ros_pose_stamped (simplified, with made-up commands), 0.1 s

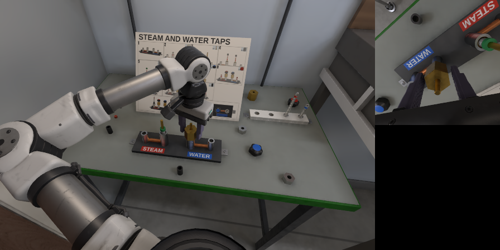R 633 58 89, 0 0 -100, 38 92 0, 47. Base. Head 8 46. Camera 250 12 515, 69 10 -72, 15 -99 0
pose: {position: {x: 0.6329, y: 0.0581, z: 0.0886}, orientation: {x: 0.195, y: 0.981, z: 0.001, w: 0.000}}
gripper: {position: 0.0473}
base: {forward: 0.0000, left: 0.0000, turn_left: 0.000}
head: {pan: 0.148, tilt: 0.801}

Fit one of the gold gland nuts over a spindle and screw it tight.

pose: {position: {x: 0.6329, y: 0.0583, z: 0.0886}, orientation: {x: 0.005, y: 1.000, z: 0.001, w: 0.000}}
base: {forward: -0.0001, left: 0.0000, turn_left: 0.000}
